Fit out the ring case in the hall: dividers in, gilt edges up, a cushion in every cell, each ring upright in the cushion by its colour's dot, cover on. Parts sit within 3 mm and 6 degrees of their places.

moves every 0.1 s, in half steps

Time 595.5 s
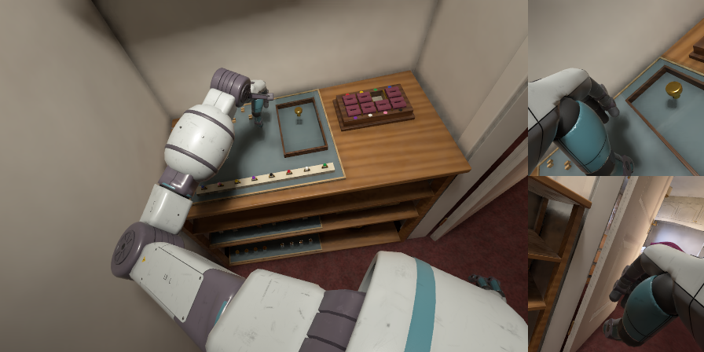C556 R612745289517582554557447562030t521533654i530583655m506583654e621680138 L460667422500600503485503401067t521486653i530398654m506398654e409633294

L388506484500508500500
L389512482498506501500
L390514483499506503500
L390520483501508502500
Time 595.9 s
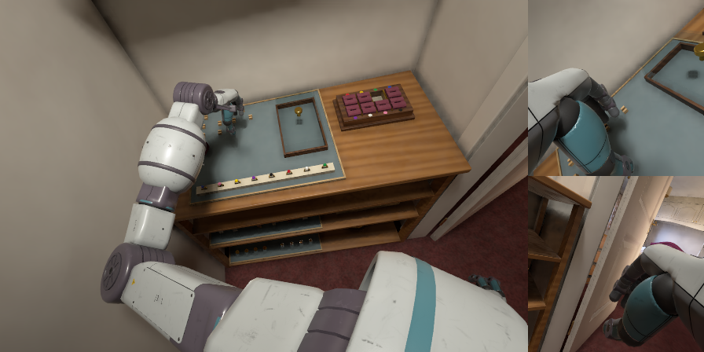C556 R612745289518582554557447562030t521533654i530583655m506583654e620680138 L436670419500600503479503402067t521486653i530398654m506398654e405634284

L389524486500508500500
L391526485500508500500
L392530484500508500500
L395536485501508502500
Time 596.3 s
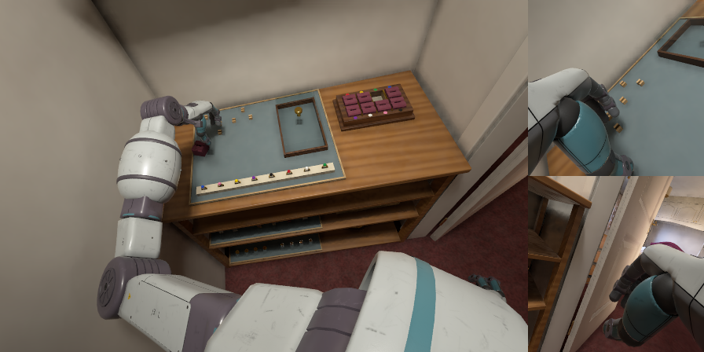C556 R612745289518582554557447562030t521533654i530583655m506583654e620680138 L413676415501600503473504404067t521486653i530398654m506398654e404635278

L402536487501506502500
L425530489499504503500
L448520492498502501500
L475508498
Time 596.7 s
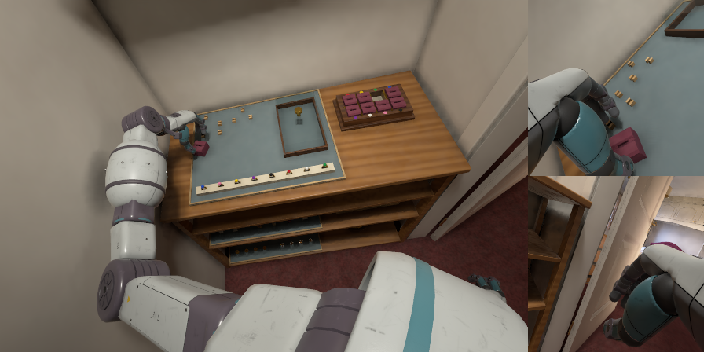C556 R612745289518582554557447562030t521533654i530583655m506583654e620680138 L398681413501600503470503405067t521486653i530398654m506398654e404635277

L493504499501500502500
L500500500501500502500
hold
L500502500t500499500i500502500m500501500
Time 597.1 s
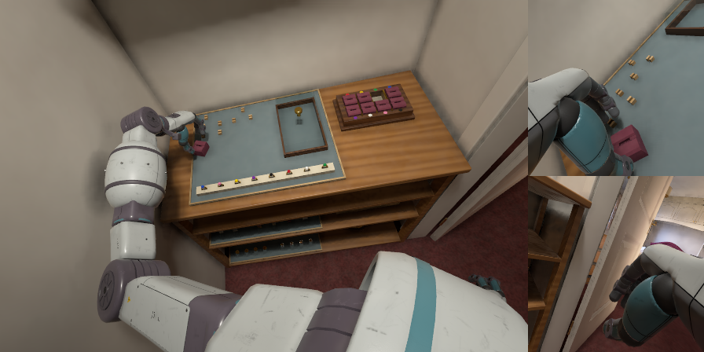C556 R612745289518582554557447562030t521533654i530583655m506583654e620680138 L398681413501600503470503405067t521486653i530398654m506398654e404635277

L502518499t500496500i500505500m500505500
L502532499499502498500i500505500
L502536499t500496500i500505500m500505500
L500532500t500496500i500505500m500505500
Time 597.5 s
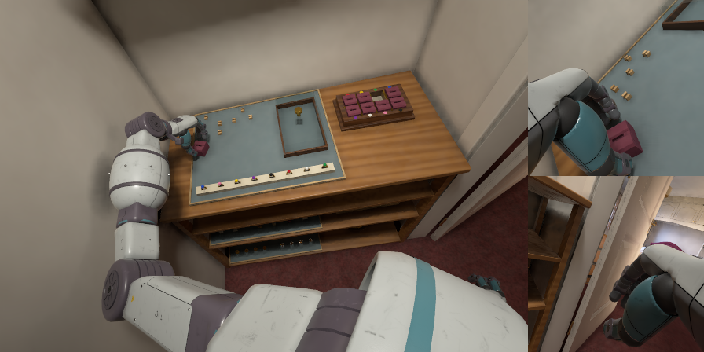C556 R612745289518582554557447562030t521533654i530583655m506583654e620680138 L398687413501600503469503405057t522482653i530404654m506404654e405637277

L500520500t500496500i500505500m500505500
Lt500496500i500505500m500505500
Lt500496500i500504500m500505500
Lt500496500i500504500m500505500
